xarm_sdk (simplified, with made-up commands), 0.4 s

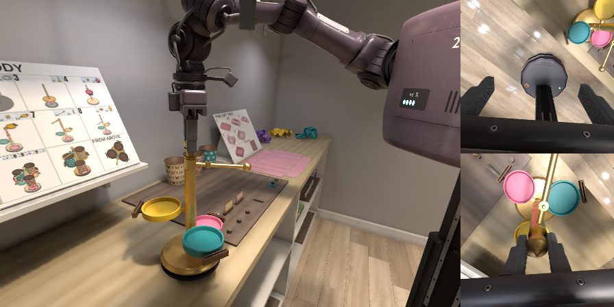R 580 -116 304, 0 0 -100, -22 98 0, 24. L 498 118 521, 0 0 -100, 0 -100 0, 110. Base. Camera 557 398 443, -12 -95 -29, -99 12 4
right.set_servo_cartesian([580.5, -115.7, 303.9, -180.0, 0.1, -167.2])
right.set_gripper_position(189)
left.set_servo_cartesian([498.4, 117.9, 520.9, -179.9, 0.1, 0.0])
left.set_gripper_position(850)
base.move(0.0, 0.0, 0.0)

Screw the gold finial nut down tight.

right.set_servo_cartesian([580.7, -115.8, 301.4, -179.9, 0.1, -177.6])
right.set_gripper_position(4)
left.set_servo_cartesian([498.8, 117.9, 520.7, -180.0, 0.0, 0.0])
base.move(0.0, 0.2, 0.0)
